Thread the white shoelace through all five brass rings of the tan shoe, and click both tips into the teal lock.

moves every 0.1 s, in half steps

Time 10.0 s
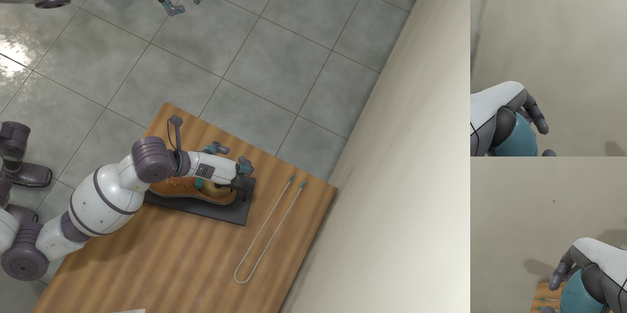C570 R521838371542575552582493443014t524532633i526579635m508555593e390864312 L490822466551558437414527456014t524467633i526421635m508445593e374884527

R570574504495518507500t500507500i500498500 L482552422508516500500t500493500i500504500
R570572502493518507500t500497500 L478552421508516500500t500492500
R570572504493518507500t501500499i501495498m500500498e530484539 L478552421509516502500t500502500i500502499
R570572504493518507500t501500500i500499500m500500501e535466522 L481552422509516502500t500500498i501505498m500500498
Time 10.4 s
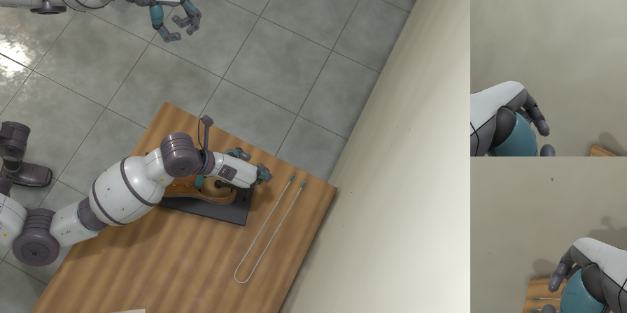C570 R535853372543579544575496434011t524534633i527576634m508555592e395863321 L486832450544563436410529467008t524463633i527425635m508445592e371888523

R572574502493518507500t500503500i500501500m500500501e537464523 L479552423509516502500t500501500i500501500m500500501
R572572502493518505500t500504501e539470541 L478552421507516503500t500497501i500499501m500500501
R570574504495516505500t500502499i500498499m500500499 L478552421507516503500t500496501
R568570505495516505500t500501500i500501500m500499500 L479550423508516500500t500498499i500502499m500500499
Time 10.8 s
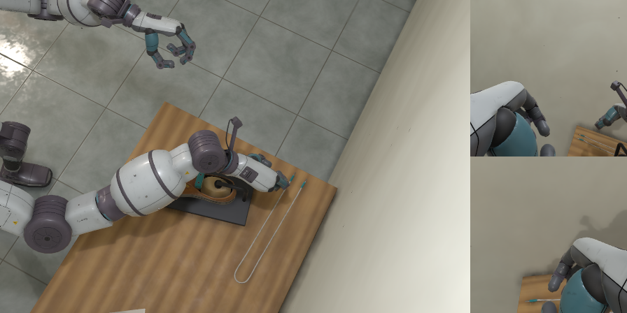C570 R550868372543582536568497427007t524538633i526576634m508555592e403857328 L481843434536567435407529479005t524460633i527425635m508445593e370891519

R564568504495516505500t500501500i500501501 L479552423508516500500t501495497i501506497m500500496
R554564504495512505500m500500501 L478550421509516502500t500499500i500499500m500500501
R541558502496508503500 L480550420509516502500m500500502
R531554502 L480550420509516502500
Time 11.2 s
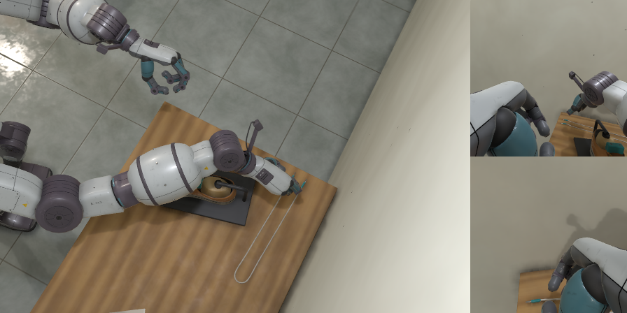C570 R560881373542585532563497423008t525538633i526578636m508554593e409851340 L477853418528572436405529491003t524459633i527425635m508446593e370894514

R525550503 L479552423509514502500
R521544502 L479548425506514501500
R517540503 L480544433506514501500
R515532501 L486534448504510501500e506502487
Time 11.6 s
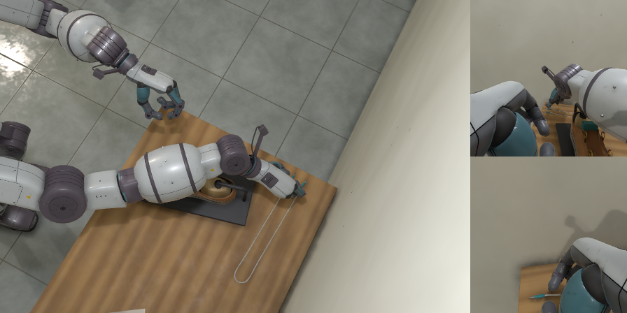C570 R564890373543585531563497422008t524538633i526578636m508554593e411849346 L472863403521575437404528501003t524459633i527425635m508445593e370897508

R511522502 L491524467504506501500e507500493
L495512485e504500497
L497504495e502500498
L500498500500502500500e500498500
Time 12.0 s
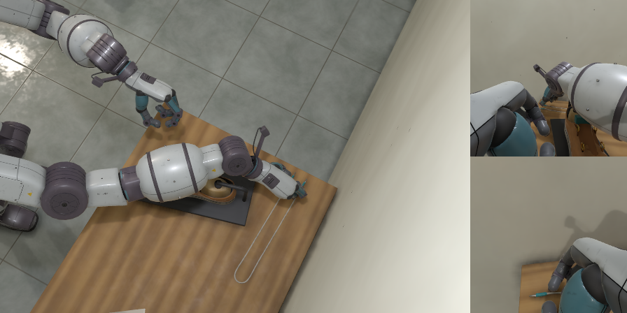C570 R565891373543585531563497422008t524538633i526578636m508554593e412849348 L471865400520576438404528503003t524459633i527425635m508445593e371897507

Le500498500
R500502500
L500500500
hold
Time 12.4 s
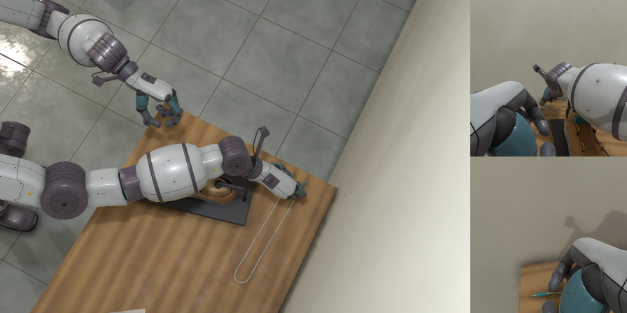C570 R565892373543585531563497422008t524538633i526578636m508554593e412848348 L471865400519576438404528504003t524459633i527425635m508445593e371896507

Re503494493
R500498500e505486483
Re509478474
Re510472469
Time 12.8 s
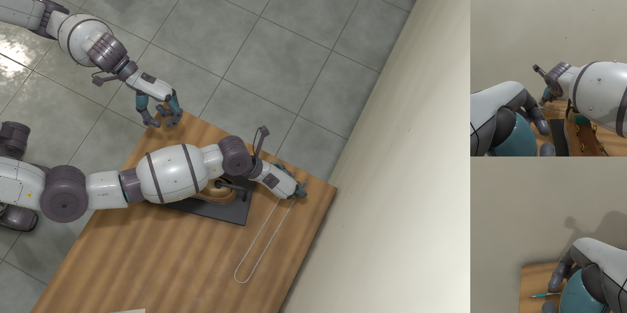C570 R565892374543585531563496422008t524538633i526578636m508554593e413846345 L471865400519576438404528504003t524459633i527425635m508445593e371896507

R500500500e511470471
Re511466473
Re511466475
Re512464477
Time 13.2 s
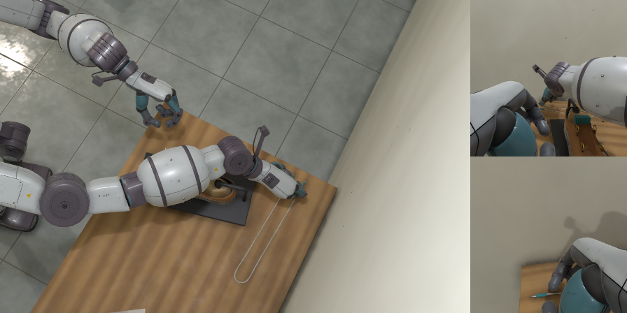C570 R565892373543585530563496422008t524538633i526578636m508554593e415840340 L471865400520576438404528504003t524459633i527425635m508445593e371896507

Re510464480
R500498500e511462484
Re511460486
R500498500e512460487
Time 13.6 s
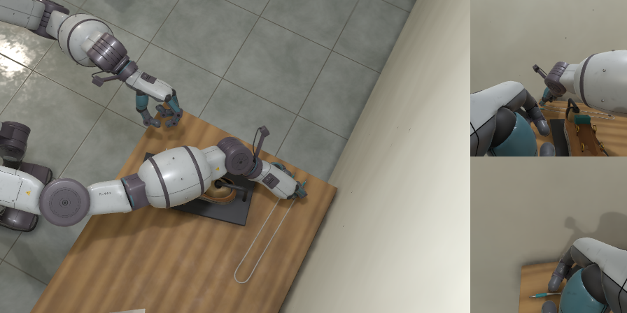C570 R565892373543585531563496422008t524538633i526578636m508554593e417833336 L471865400520576438404528504003t524459633i527425635m508445593e371896507

Re512458489
Re513458493
Re511458496
Re510460500
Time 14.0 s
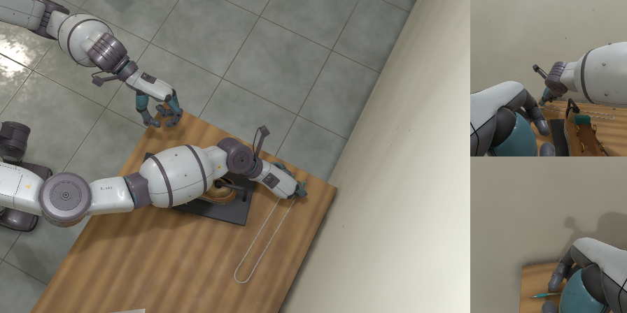C570 R565892374543585531563496422008t524538633i526578636m508554593e419825335 L471865400520576438404528504003t524459633i527425635m508445593e371896507

R500498498
hold
hold
hold
hold
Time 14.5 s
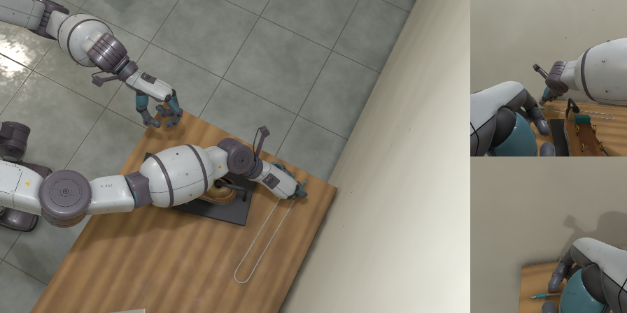C570 R565892373543585531563496422008t524538633i526578636m508554593e420821335 L471865400519576438404528504003t524459633i527425635m508445593e371896507

R501508504500506500500
R501518506500510500500
R502530512500514500500
R504534509500516500500
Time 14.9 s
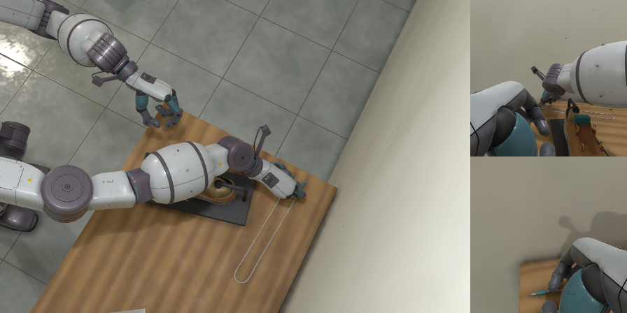C570 R565895374544585529558497419008t524538633i526578636m508554593e420823339 L471865400520576438404528504003t524459633i527425635m508445593e371896507

R502536510498516500500
R502534508498514500500
R501528506
R500522502
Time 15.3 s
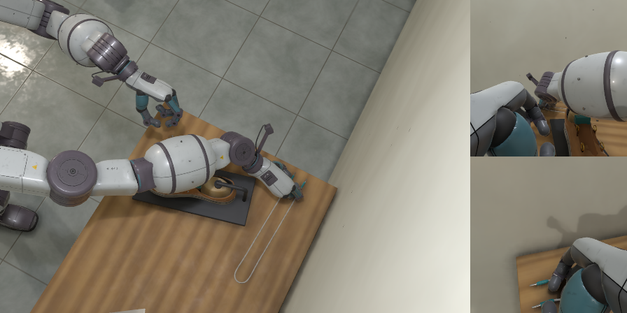C570 R566901376546585525551497414007t525538633i526578636m508554593e420827350 L471865400520576438404528504003t524459633i527425635m508445593e371896507

R500516498
R500518498
R502518498t498500501
hold
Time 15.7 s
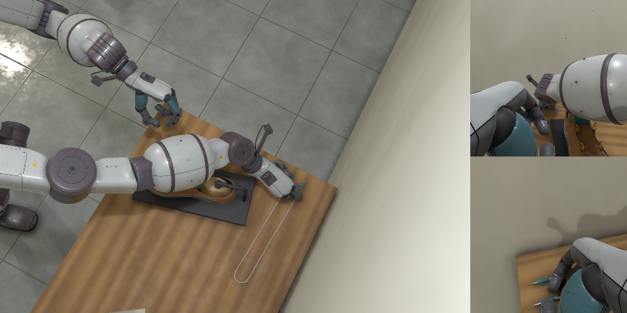C570 R566902376547585525551497414007t526539632i527578635m508554593e420828351 L471865400520576438404528504003t524459633i527425635m508445593e371896507

Rt497500502
hold
Rt496499502
R502518498
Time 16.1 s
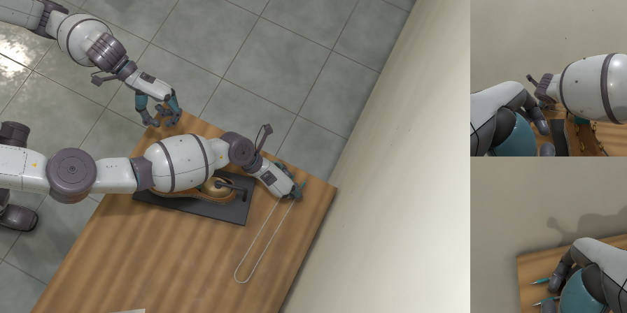C570 R565902376547585525551497414007t526539632i527578635m508554593e420828351 L471865400520576438404528504003t524459633i527425635m508445593e371896507

R500514500t495499502i499500500
R498506502
R498502502t497501501i500496500e503492493
Rt499503501i501495500e503492495
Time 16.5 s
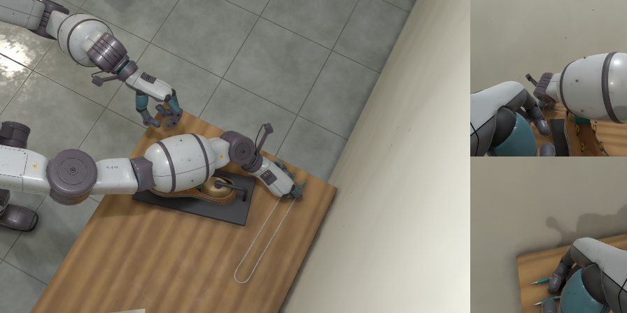C570 R565901376547585524551497414005t525541633i526577636m508554593e420827350 L471865400519576438404528504003t524459633i527425635m508445593e371896507

Ri501495500
Rt500503500i501495500
Rt499503500i500495500
Rt499503500i500495500
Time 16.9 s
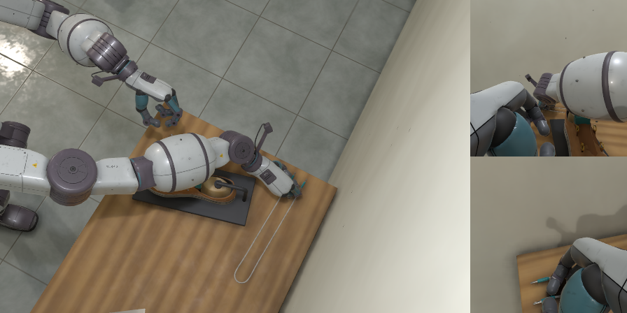C570 R565901376547585524551496414000t525544633i527570636m508554593e421827350 L471865400520576438404528504003t524459633i527425635m508445593e371896507

R500504498t499503500i501495500
Rt499504500
Rt499504500
Rt499501499i500498498m500500499
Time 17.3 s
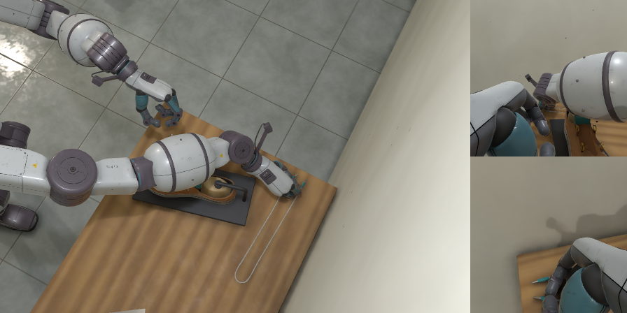C570 R565901377547585524551496414000t525547634i528567636m508554593e421827349 L471865400520576438404528504003t524459633i527425635m508445593e371896507

Rt500504497i501494496m500500497
Rt500507495i501491494m500499496
R500502498t501509496i502490495m500500496
R500498498t500509496m500500496
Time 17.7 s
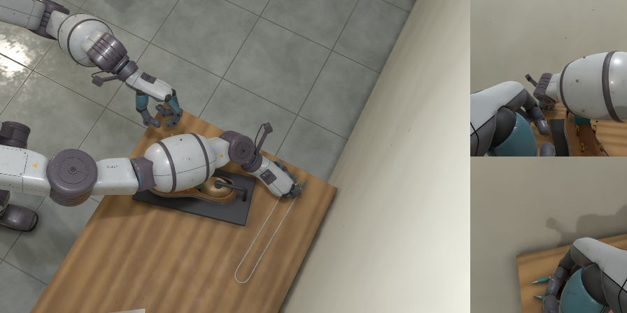C570 R565902376547585524551496414000t525546633i528566636m509554589e421827349 L471865400520576438404528504003t524459633i527425635m508445593e371896507

R500490498m500500496
R502480500t500506497i500493496m500500496
R500466500t500504498i499496497m500500496
R500454500m500500496
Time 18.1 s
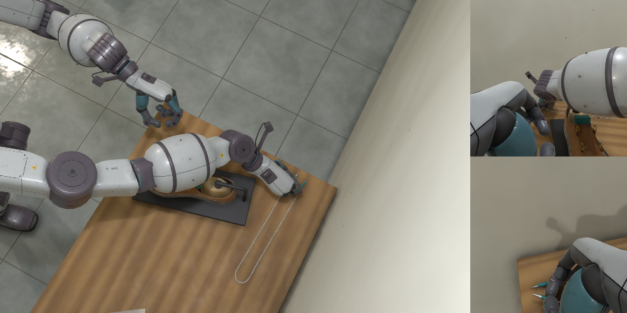C570 R565898376547585524551496414000t524546633i528566636m509554584e421825347 L471865400519576438404528504003t524459633i527425635m508445593e371896507

R500452500t501504498m500500496
R500458500500500502500m500500497
R500476500m500501497
R500488502
